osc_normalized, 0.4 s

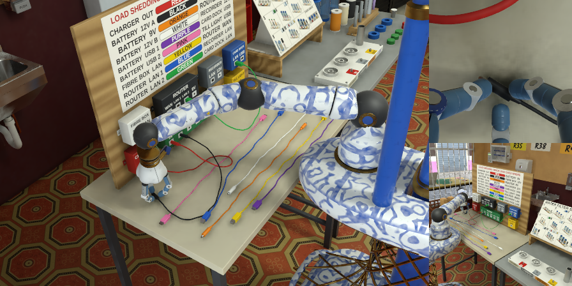R 553 420 23, 15 -6 -99, -92 35 -16, 20, tips 0 -18 147, 15 9 146, -15 9 147. Base. Camera -273 1089 975, 52 -61 -60, -80 -60 -8

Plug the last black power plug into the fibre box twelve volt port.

[0.016, -0.004, -0.036, 0.000, 0.000, 0.000, 0.72, 0.000, 0.000, 0.000, 0.000, 0.000, 0.000, 0.000, 0.000, 0.000, 0.000, 0.000, 0.000]
